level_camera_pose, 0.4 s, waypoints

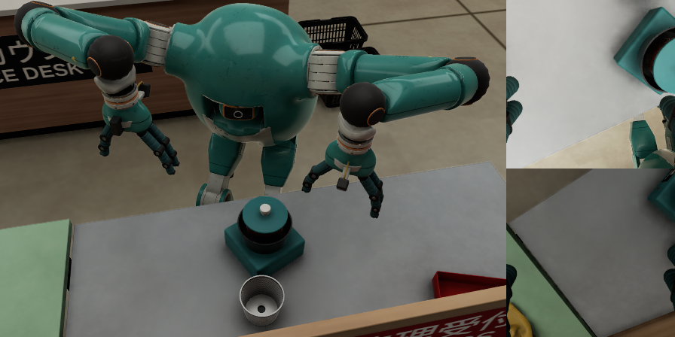R -230 666 632, 0 100 0, 96 0 -27, 126, tips 0 -75 146, 12 74 147, -12 74 147. L 175 709 565, 0 100 0, -93 0 38, 123, tips 0 71 146, 12 -69 147, -12 -69 147. Base. Camera 1696, 0 74 67, 100 0 0
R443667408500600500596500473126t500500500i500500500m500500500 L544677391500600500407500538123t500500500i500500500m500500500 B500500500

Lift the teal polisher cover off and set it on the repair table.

L527685398500600500423500564092t500486500i500519500m500519500
